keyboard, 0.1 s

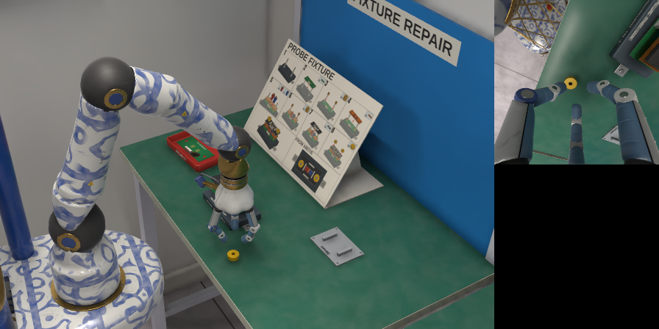R -28 1063 1170, -1 100 1, 88 0 48, 38, tips 0 -27 147, 24 13 147, -24 13 146. Base. Camera 1131, 0 60 80, 100 0 0

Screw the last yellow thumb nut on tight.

> f7 s4 q4
